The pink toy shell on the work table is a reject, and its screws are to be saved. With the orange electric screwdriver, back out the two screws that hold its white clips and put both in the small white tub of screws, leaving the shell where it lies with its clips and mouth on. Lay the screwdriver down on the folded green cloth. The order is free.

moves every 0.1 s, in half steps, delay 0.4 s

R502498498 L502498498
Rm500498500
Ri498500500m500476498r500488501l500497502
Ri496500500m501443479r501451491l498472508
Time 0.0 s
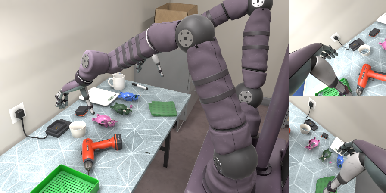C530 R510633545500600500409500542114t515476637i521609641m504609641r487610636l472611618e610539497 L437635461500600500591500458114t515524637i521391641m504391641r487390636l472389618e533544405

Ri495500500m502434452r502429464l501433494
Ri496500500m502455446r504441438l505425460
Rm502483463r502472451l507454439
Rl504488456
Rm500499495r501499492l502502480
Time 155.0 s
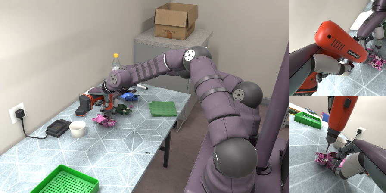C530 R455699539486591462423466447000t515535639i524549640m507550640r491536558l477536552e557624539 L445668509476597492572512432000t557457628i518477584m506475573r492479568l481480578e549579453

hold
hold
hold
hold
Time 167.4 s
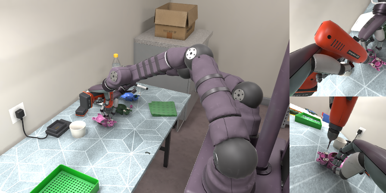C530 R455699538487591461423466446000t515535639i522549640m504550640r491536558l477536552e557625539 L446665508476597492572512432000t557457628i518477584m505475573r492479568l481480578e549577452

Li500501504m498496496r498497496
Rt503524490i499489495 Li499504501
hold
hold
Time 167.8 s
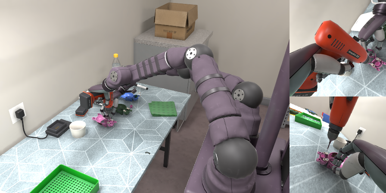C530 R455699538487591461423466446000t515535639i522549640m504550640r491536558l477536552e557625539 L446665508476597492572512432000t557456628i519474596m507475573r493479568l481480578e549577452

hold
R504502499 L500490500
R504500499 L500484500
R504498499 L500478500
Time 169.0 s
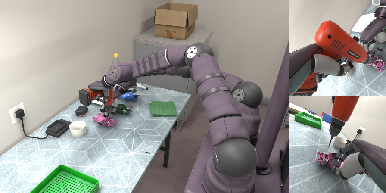C530 R455699539487591461423466446000t515535639i524549640m504550640r491536558l477536552e558624539 L446660509477597492572512432000t557456629i518477601m505475573r492479568l481480578e550575451

L500492498
hold
Rt501525490i497488495m499487493
Rt501519493i497491496m500490495
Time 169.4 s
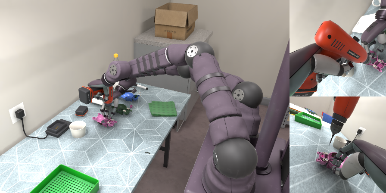C530 R455699539487591462423466446000t515535639i524549640m505550640r491536558l477536552e558624539 L446658509477597491572511432000t557456629i518477601m505475573r492479568l481480578e550575451

Rt500507498i499497499m500497498 L495492495
Rt500499500i500501500m500501500 L487492490
Rt500497500i501504500m499503500 L472490484
Rt500495500i500506500m500505500 L456490475
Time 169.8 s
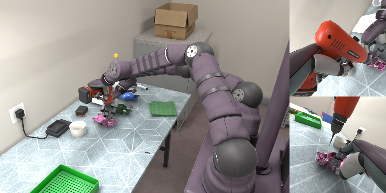C530 R455699539487591462423466446000t515535639i524549641m506550640r491536558l477536552e558624539 L446658509477597491572511432000t557456629i518477601m505475573r492479568l481480578e550575451

Rt500488500i501513500m500512500r500498505l501498504 L440488470
Rt500490500i500510500m500509500r500498506l501496507 L427488463
Rt500494500i500505500m500505500r500498506l501497508 L420486462
Rr500499507l500499506 L416486459
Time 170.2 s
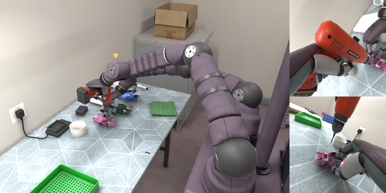C530 R455699539487591462423467446005t515533639i524552640m506552640r491536558l477536552e558624539 L443658508477597491572511432000t557456629i518477601m505475573r492479568l481480578e548574450

Rr500498506l500500504 L416486459
L416486459
R502492500r500499502 L418486460500500502500
R502484502m500500501 L420488462
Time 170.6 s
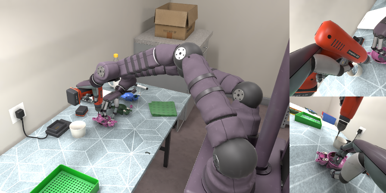C530 R455699539487592462423467446025t515522639i524562641m506562640r491534564l478532559e558624539 L432657503477597491572511432000t557456629i518477601m505475573r492479568l481480578e539574448

R505472507500502500500 L431494465
R505460509498504500500 L444500471502500500500
R501452508494512499500 L461508477
R494450501488522498500 L476514487
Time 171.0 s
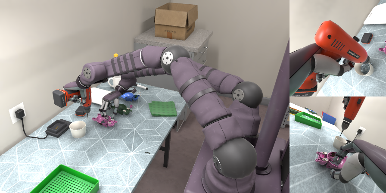C530 R455699539487592462423467446024t515522639i524561641m506562640r491532570l478532562e558624539 L419656497477597490572511432000t557456629i518477601m505475573r492479568l481480578e528576444

R484454488479538495500 L489518491
R475462477473552491500 L495518495
R467470464464564491500 L499514496
R462474455460572489500 L501510496
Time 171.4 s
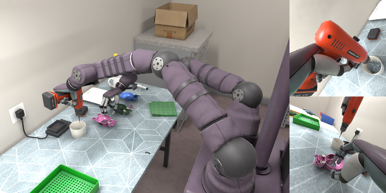C530 R456694540486591461421466449024t515522639i524561641m506562641r491532570l478532562e559621540 L411658493476597490572511432000t557456629i518477601m505475573r492479568l481480578e520579441

R459478449458578489500 L504504497
R459478447456580490500
R459480447456580490500
R459480447456580490500
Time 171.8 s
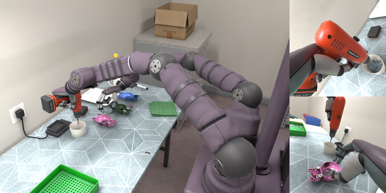C530 R451688537478585453410464477024t515522639i524561641m506562641r491532570l478532562e564615543 L409661493476597491572511432000t557456629i518477601m505475573r492479568l481480578e518581441

R459480445458580489500
R459480445458580489500
R458482443460578489500
R459484445460574489500
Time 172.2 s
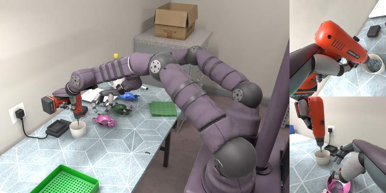C530 R443684529462575446408470523024t515522639i524561641m506562641r491532570l478532562e568608544 L409662493476597491572511432000t557456629i518477601m505475573r492479568l481480578e518582441

R459492447466564490500e442486459
R460500453473552491500e442500461
R462510459481536494500e447514467
R466516468489522495500e454520472
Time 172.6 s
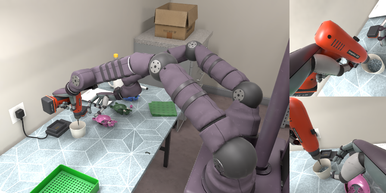C530 R436681521444566450424485564024t515522639i524561641m506562641r491532570l478532562e564601540 L409662493476597491572511432000t557456629i518477601m505475573r492479568l481480578e518582441

R473516475
R480512484
R491508489500502500500
hold
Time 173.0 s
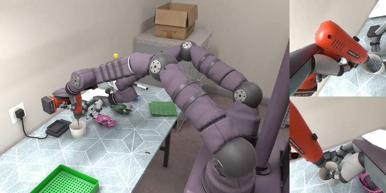C530 R429681514434562457444498583024t515522639i524561641m506562641r491532570l478532562e556599535 L409662493476597491572511432000t557456629i518477601m505475573r492479568l481480578e518582441

R499498496
hold
hold
R497500496
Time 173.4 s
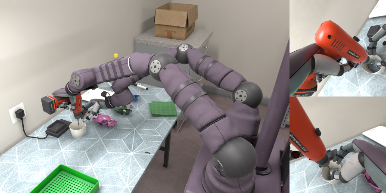C530 R426683512433562458447500585024t515522639i524561641m506562641r491532570l478532562e552602532 L409662493476597491572511432000t557456629i518477601m505475573r492479568l481480578e518582441

R495504493
R489510489
R484514484
R479516481
R479516481
R482514482
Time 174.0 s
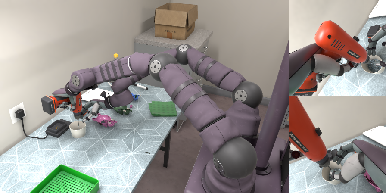C530 R425684512433561458447500585024t515522639i524561641m506562641r491532570l478532562e551603532 L409662493476597491572511432000t557456629i518477601m505475573r492479568l481480578e518582441

R486512488
hold
hold
hold
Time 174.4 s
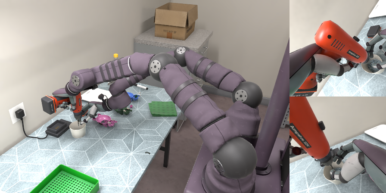C530 R422686509433561458447500585024t515522639i524561641m506562641r491532570l478532562e548605530 L409662493476597491572511432000t557456629i518477601m505475573r492479568l481480578e518582441

hold
Rt500505500i500495500m500494500
hold
Ri500495500m500494499
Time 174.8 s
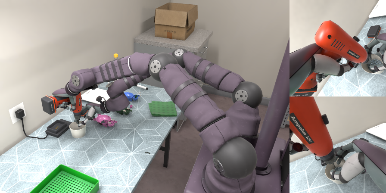C530 R420688508433561458447500585024t515522639i524561641m506562641r491532570l478532562e546607529 L409662493476597491572511432000t557456629i518477601m505475573r492479568l481480578e518582441

Rt500504500i500495500m500494499
Rt500504500i500495500m500495500
Rt500504500i500495500m500496500
Rt500504500i500495500m500495500
Rt500504500i500495500m500495500
